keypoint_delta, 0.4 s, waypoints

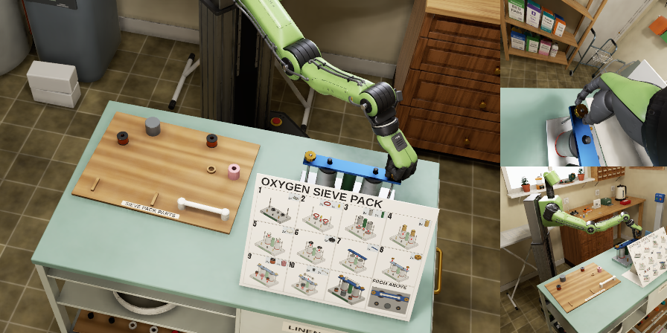R 432 1351 1089, 0 100 0, 63 0 -77, 3, tips 0 35 124, 30 61 125, 7 44 70, -10 42 62. Base. Camera 1500, 3 78 63, 100 -4 0

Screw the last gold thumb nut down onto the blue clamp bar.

R500501500504500497498500504t514507498i492491496m500500499r500500500 B500500500
